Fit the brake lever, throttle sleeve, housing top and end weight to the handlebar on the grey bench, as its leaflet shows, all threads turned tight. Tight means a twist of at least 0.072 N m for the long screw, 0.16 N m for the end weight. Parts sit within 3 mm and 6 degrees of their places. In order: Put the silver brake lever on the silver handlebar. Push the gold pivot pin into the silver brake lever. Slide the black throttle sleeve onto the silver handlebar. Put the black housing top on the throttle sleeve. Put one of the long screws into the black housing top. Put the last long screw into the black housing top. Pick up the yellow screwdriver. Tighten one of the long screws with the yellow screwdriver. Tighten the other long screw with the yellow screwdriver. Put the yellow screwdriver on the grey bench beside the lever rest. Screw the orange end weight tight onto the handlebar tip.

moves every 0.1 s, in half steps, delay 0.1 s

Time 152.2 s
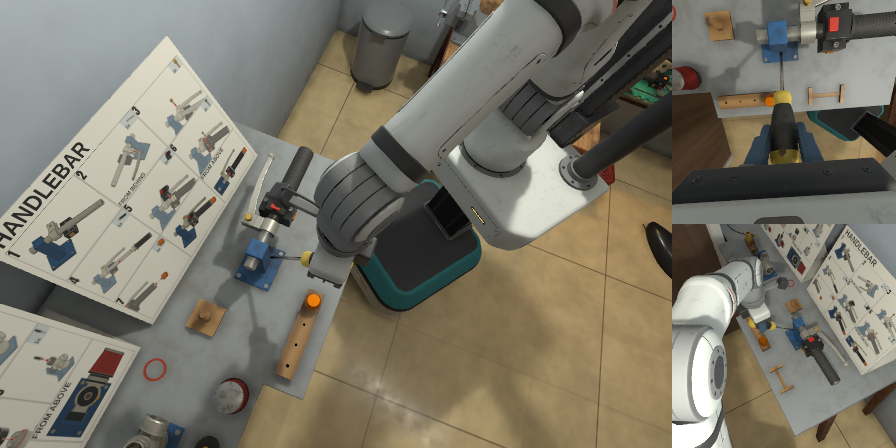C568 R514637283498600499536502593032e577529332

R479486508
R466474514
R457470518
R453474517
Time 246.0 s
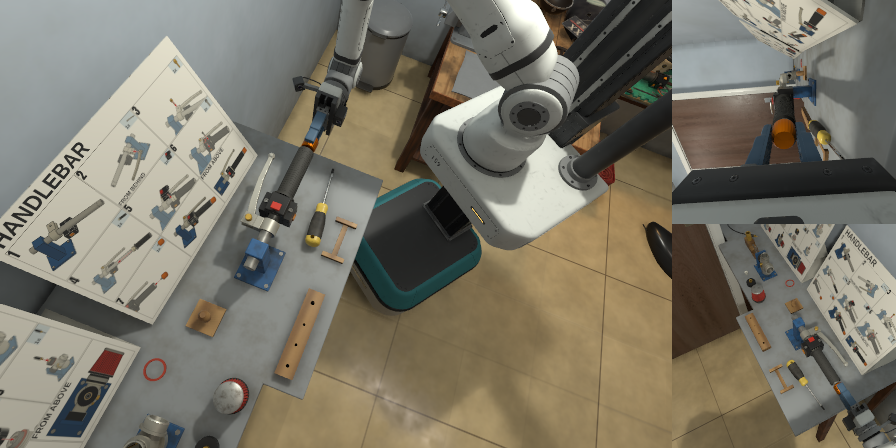C568 R507663354464501407517598494030e536570403

R506500498458498395500
R506500498458498395500
R506498498458498395500
R504498499464500410500
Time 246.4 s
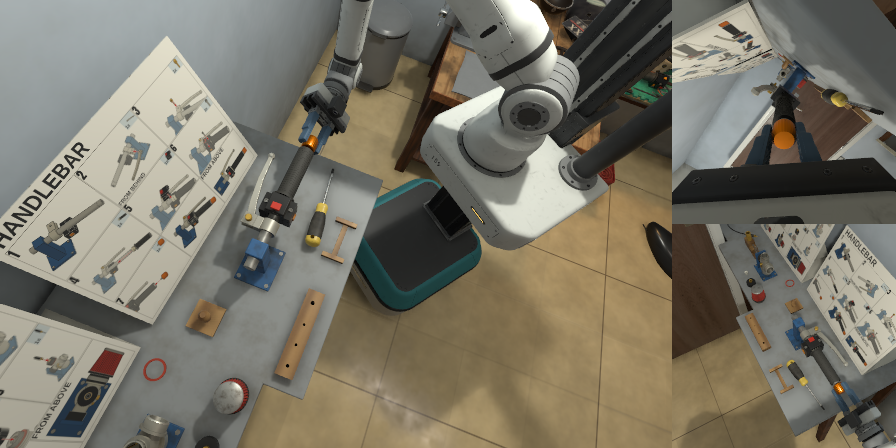C568 R507663354464500407579553470030e536570404

R504498499480500452500
R504498499494500485500
hold
hold
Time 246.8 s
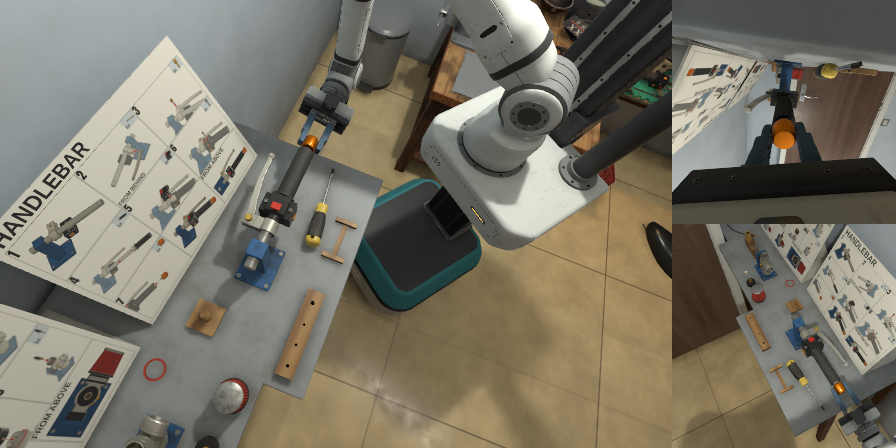C568 R507663354464500407591522465030e536570404

R502498499
hold
hold
hold
R500500500
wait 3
R500500500500500500510
R502498499500500500508
R504498499
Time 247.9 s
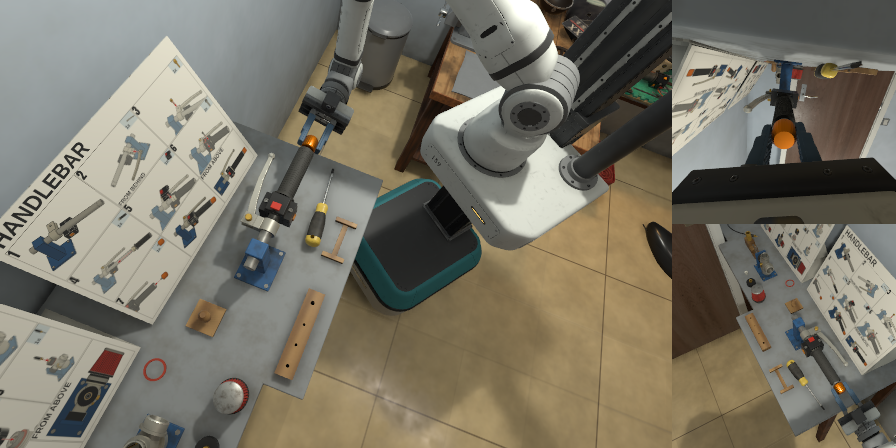C568 R508663354464500407591522465037e536570404

hold
R502500499501500504500
R500500500515500537500
R500500500531498579500
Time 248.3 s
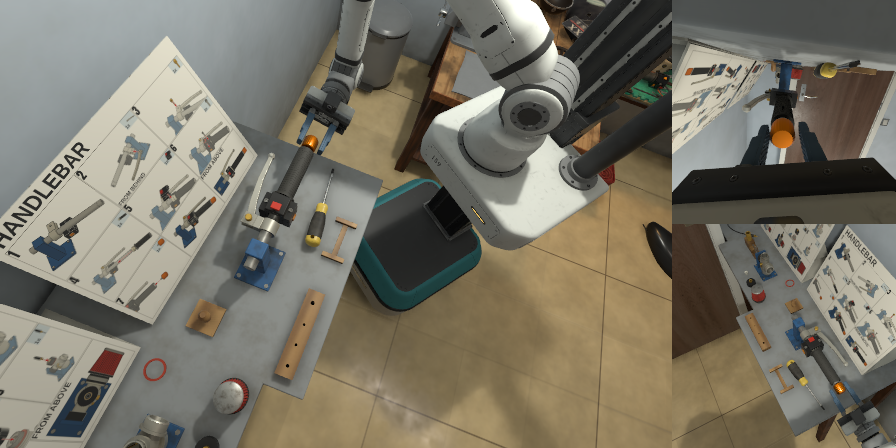C568 R508663354464500407590526465038e536570404

R500500500538498599500
R502500499539500603500
R502500499539500603500
R500500500541500603500
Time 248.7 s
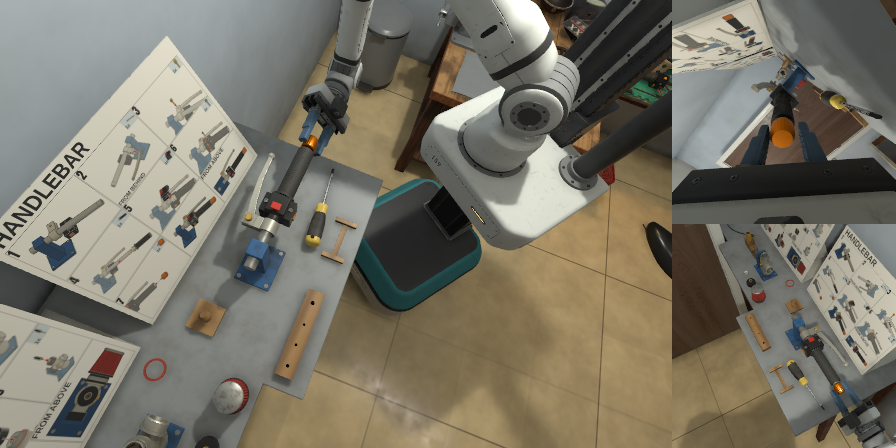C568 R508663354465501406539591486038e536570404

R500500500542500605500
R500500500540500605500
R500502500539500603500
R500502500539500603500
